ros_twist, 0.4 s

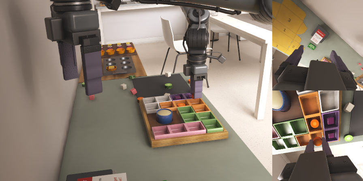R -67 -128 73, 0 0 -100, -26 -96 0, 29. L 394 187 337, 5 4 -100, 22 -98 -3, 94. Base. Camera 462 658 517, -32 -86 -41, -93 37 -7

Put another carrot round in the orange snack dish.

right_twist: {linear: {x: 0.000, y: 0.001, z: -0.016}, angular: {x: 0.00, y: 0.00, z: 0.00}}
right_gripper: {position: 0.028}
left_twist: {linear: {x: 0.000, y: 0.000, z: 0.000}, angular: {x: 0.00, y: 0.00, z: 0.00}}
left_gripper: {position: 0.094}
cmd_vel: {linear: {x: 0.000, y: 0.000}, angular: {z: 0.000}}
